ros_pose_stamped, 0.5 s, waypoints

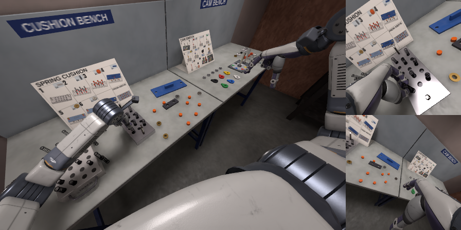R 352 -516 337, 0 0 -100, 100 0 0, 96, tips 15 -12 123, 23 106 124, 6 106 125, -10 41 66, -21 39 60. L 533 31 93, -11 -19 -98, -96 -24 15, 8, tips 15 -35 124, 24 -58 126, 6 -57 125, -10 -42 56, -22 -42 51. Base. Camera 121 -32 588, 59 -27 -76, -41 -91 0
right_pose: {position: {x: 0.3524, y: -0.5158, z: 0.3374}, orientation: {x: -0.707, y: -0.707, z: 0.000, w: 0.000}}
right_gripper: {position: 0.0960}
right_thumb: {thumb_x: 0.0151, thumb_y: -0.0123, thumb_z: 0.1230}
right_index: {index_x: 0.0232, index_y: 0.1055, index_z: 0.1243}
right_middle: {middle_x: 0.0059, middle_y: 0.1063, middle_z: 0.1253}
right_ring: {ring_x: -0.0104, ring_y: 0.0406, ring_z: 0.0665}
right_little: {little_x: -0.0211, little_y: 0.0385, little_z: 0.0599}
left_pose: {position: {x: 0.5329, y: 0.0306, z: 0.0933}, orientation: {x: 0.788, y: -0.606, z: 0.014, w: 0.109}}
left_gripper: {position: 0.0076}
left_thumb: {thumb_x: 0.0150, thumb_y: -0.0348, thumb_z: 0.1239}
left_index: {index_x: 0.0241, index_y: -0.0580, index_z: 0.1259}
left_middle: {middle_x: 0.0062, middle_y: -0.0569, middle_z: 0.1248}
left_ring: {ring_x: -0.0105, ring_y: -0.0423, ring_z: 0.0560}
left_little: {little_x: -0.0222, little_y: -0.0422, little_z: 0.0508}
base: {forward: 0.0000, left: 0.0000, turn_left: 0.000}

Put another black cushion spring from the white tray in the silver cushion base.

right_thumb: {thumb_x: 0.0149, thumb_y: -0.0120, thumb_z: 0.1231}
right_index: {index_x: 0.0231, index_y: 0.1057, index_z: 0.1242}
right_middle: {middle_x: 0.0060, middle_y: 0.1063, middle_z: 0.1253}
right_ring: {ring_x: -0.0105, ring_y: 0.0409, ring_z: 0.0667}
right_little: {little_x: -0.0207, little_y: 0.0385, little_z: 0.0597}
left_pose: {position: {x: 0.5379, y: 0.0389, z: 0.0878}, orientation: {x: 0.788, y: -0.606, z: 0.015, w: 0.109}}
left_gripper: {position: 0.0000}
left_thumb: {thumb_x: 0.0168, thumb_y: -0.0486, thumb_z: 0.1195}
left_index: {index_x: 0.0225, index_y: -0.0478, index_z: 0.1220}
left_middle: {middle_x: 0.0060, middle_y: -0.0518, middle_z: 0.1223}
left_ring: {ring_x: -0.0105, ring_y: -0.0432, ring_z: 0.0560}
left_little: {little_x: -0.0216, little_y: -0.0418, little_z: 0.0510}
base: {forward: 0.0000, left: 0.0001, turn_left: 0.000}
